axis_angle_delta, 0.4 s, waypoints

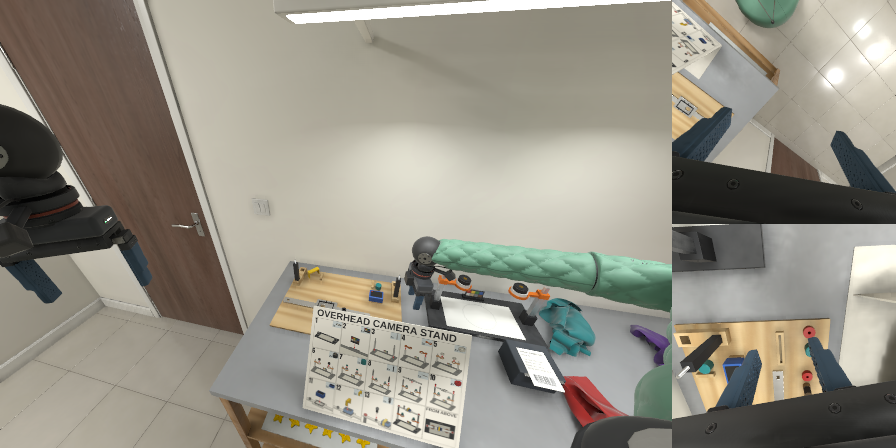R 589 -446 180, 1 1 -100, -95 32 -1, 53. L 499 252 538, 0 0 -100, 0 100 0, 110. Base. Camera 147 -28 795, 83 -25 -50, -29 -96 0

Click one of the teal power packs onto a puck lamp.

right position: -0.8 10.0 -12.1; rotation: -0.05 0.09 -0.99 10.5
left position: 0.0 0.1 0.0; rotation: -0.96 -0.29 0.03 0.1
base: 0.0 0.0 0.0
